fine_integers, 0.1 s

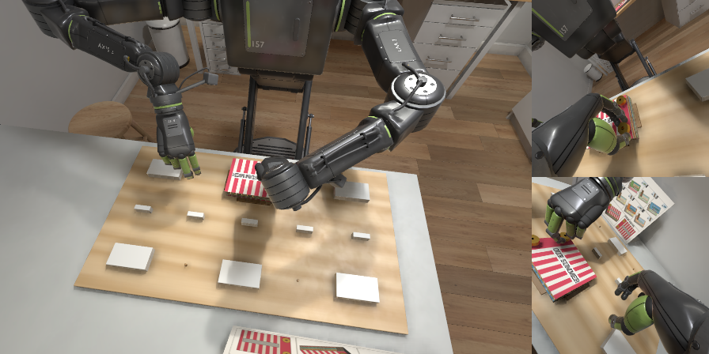R 421 -164 99, -1 0 -100, 93 38 -1, 36, tips 15 21 125, 24 72 126, 6 72 125, -10 40 66, -21 39 59. L 439 54 61, -1 -1 -100, 97 24 -1, 17, tips 16 -30 124, 24 -61 125, 7 -62 125, -10 -43 56, -22 -42 51. Base. Camera 777 59 636, -54 -6 -84, -14 99 2
42074,-16417,9921,-17463,-26033,55,3587,1466,2126,12466,2413,7230,12566,590,7195,12506,-1001,4017,6587,-2149,3940,5938,43912,5358,6097,-19375,-24718,235,1677,1614,-2998,12413,2423,-6126,12517,664,-6224,12491,-1031,-4261,5612,-2190,-4163,5125,0,0,0

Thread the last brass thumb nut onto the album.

42080,-16397,9890,-17466,-26032,74,3622,1452,2141,12462,2408,7259,12512,593,7268,12466,-1008,4064,6542,-2082,3951,5876,43909,5302,6085,-19347,-24706,133,262,1553,-3246,12362,2372,-6071,12515,664,-6023,12440,-1064,-4207,5667,-2121,-4081,5202,2,2,0
